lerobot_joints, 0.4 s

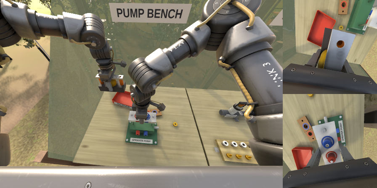R joints 113 -4 -111 121 -59 9 -52, 362 -4 184, 0 0 -100, -100 8 0, 56. L joints 118 21 -116 102 -70 22 74, 528 171 257, 0 0 -100, -100 9 0, 56. Torso joints 778. Base. Head 0 50. Camera 128 0 649, 64 0 -77, 0 -100 0
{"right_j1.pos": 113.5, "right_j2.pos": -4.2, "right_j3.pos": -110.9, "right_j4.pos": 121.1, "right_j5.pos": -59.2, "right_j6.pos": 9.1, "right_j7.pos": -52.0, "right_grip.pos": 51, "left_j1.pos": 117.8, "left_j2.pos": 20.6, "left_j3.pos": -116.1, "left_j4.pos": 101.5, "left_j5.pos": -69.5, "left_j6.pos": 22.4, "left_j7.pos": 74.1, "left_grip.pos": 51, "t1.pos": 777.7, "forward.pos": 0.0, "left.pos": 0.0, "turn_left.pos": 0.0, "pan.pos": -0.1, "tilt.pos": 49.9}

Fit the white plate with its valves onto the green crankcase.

{"right_j1.pos": 111.3, "right_j2.pos": -4.9, "right_j3.pos": -112.3, "right_j4.pos": 120.5, "right_j5.pos": -59.0, "right_j6.pos": 6.9, "right_j7.pos": -52.4, "right_grip.pos": 42, "left_j1.pos": 118.0, "left_j2.pos": 20.6, "left_j3.pos": -116.0, "left_j4.pos": 101.6, "left_j5.pos": -69.6, "left_j6.pos": 22.5, "left_j7.pos": 74.1, "left_grip.pos": 42, "t1.pos": 777.9, "forward.pos": 0.2, "left.pos": 0.0, "turn_left.pos": 0.0, "pan.pos": -0.1, "tilt.pos": 49.9}
